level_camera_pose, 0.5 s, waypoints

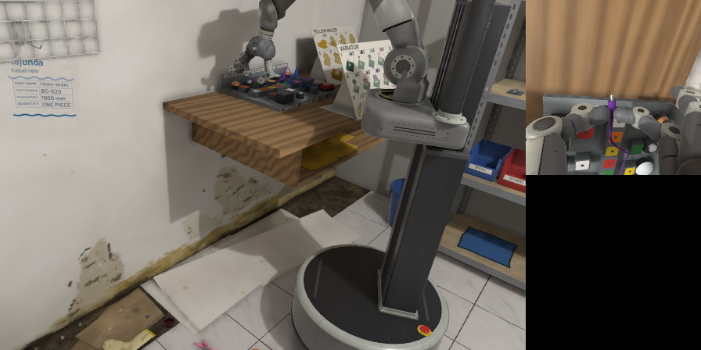R -9 382 1588, -18 98 12, -81 -22 54, 4, tips 0 -17 157, 30 95 176, 0 10 160, -30 94 176. Base. Camera 1351, 3 45 89, 100 -7 0
R498595647482598512419478554004t500500500i500500500m500500500r500500500 B500500500

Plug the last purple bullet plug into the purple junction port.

R489615646488599508415485550000t500510495i500501500m500485490r500501500
